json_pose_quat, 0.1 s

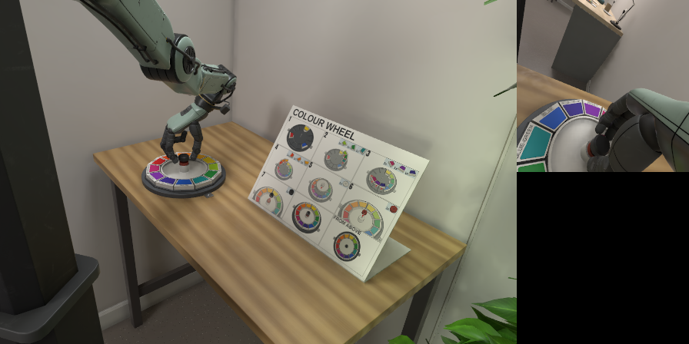R 625 70 74, 0 0 -100, -52 85 0, 38, tips 20 28 149, 31 85 150, 8 84 150, -14 49 80. Base. Camera -385 -396 615, 86 19 -47, 25 -97 5
{"arm": {"position": [0.625, 0.070, 0.074], "rotation": [0.002, -0.270, 0.963, -0.001], "gripper": 0.038, "thumb": [0.020, 0.028, 0.149], "index": [0.031, 0.085, 0.150], "middle": [0.008, 0.084, 0.150], "ring": [-0.014, 0.049, 0.080]}, "base": [0.000, 0.000, 0.000]}

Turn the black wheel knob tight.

{"arm": {"rotation": [0.002, -0.266, 0.964, -0.001], "gripper": 0.033, "thumb": [0.020, 0.032, 0.149], "index": [0.031, 0.080, 0.150], "middle": [0.008, 0.081, 0.150], "ring": [-0.014, 0.049, 0.079]}}
